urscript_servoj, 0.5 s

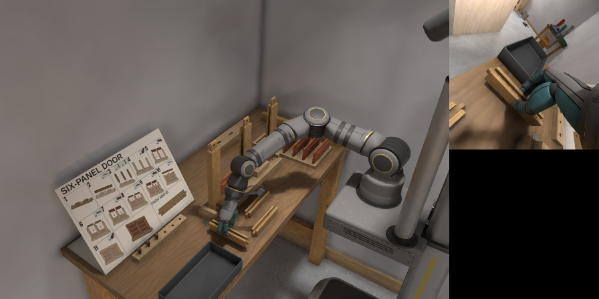R joints 6 79 75 84 -61 41 -27, 412 398 46, 0 1 -100, -5 100 0, 17, tips 13 23 104, 17 53 105, 3 52 105. Torso joints 589. Base. Camera -109 1132 979, 49 -67 -56, -81 -59 0
servoj([0.1041, 1.3796, 1.3025, 1.4701, -1.0674, 0.7192, -0.4646])
rq_move(200)
set_thumb([0.013, 0.023, 0.104])
set_index([0.017, 0.053, 0.105])
set_middle([0.003, 0.052, 0.105])
set_torso([0.589])
set_base([0.000, 0.000, 0.0000])

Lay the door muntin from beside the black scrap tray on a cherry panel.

servoj([0.1155, 1.3261, 1.3441, 1.4740, -1.0258, 0.7681, -0.4587])
rq_move(248)
set_thumb([0.014, 0.033, 0.101])
set_index([0.017, 0.046, 0.103])
set_middle([0.003, 0.048, 0.103])
